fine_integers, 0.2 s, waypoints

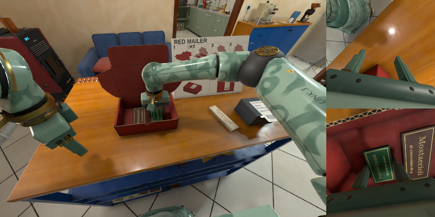R 527 -30 18, 1 0 -100, 0 100 0, 53. L 362 210 131, -1 -1 -100, 76 65 -1, 70. Base. Head -9 47. Camera 184 -12 421, 68 -10 -73, -15 -99 0
52677,-3050,1769,-34,31359,-4,5323,36231,21033,13132,-13196,-28489,178,7029,0,0,0,-1509,8171

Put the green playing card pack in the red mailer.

52612,-3047,1774,-145,31371,-1,6323,36179,21017,13186,-13075,-28587,157,7029,9,-17,-2,-1615,8173
